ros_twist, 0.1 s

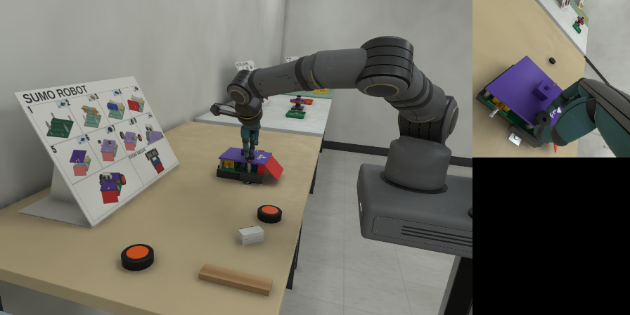R 476 -19 90, 0 2 -100, -10 -100 -2, 15, tips 13 21 104, 12 59 106, 6 38 52. Base. Camera 263 868 378, 26 -91 -32, -96 -29 5

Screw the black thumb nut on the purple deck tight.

twist: {linear: {x: -0.007, y: -0.003, z: 0.000}, angular: {x: 0.06, y: 0.03, z: 2.18}}
gripper: {position: 0.022}
thumb: {thumb_x: 0.000, thumb_y: 0.000, thumb_z: 0.000}
index: {index_x: 0.000, index_y: 0.000, index_z: 0.000}
middle: {middle_x: 0.000, middle_y: 0.000, middle_z: 0.030}
cmd_vel: {linear: {x: 0.000, y: 0.000}, angular: {z: 0.00}}
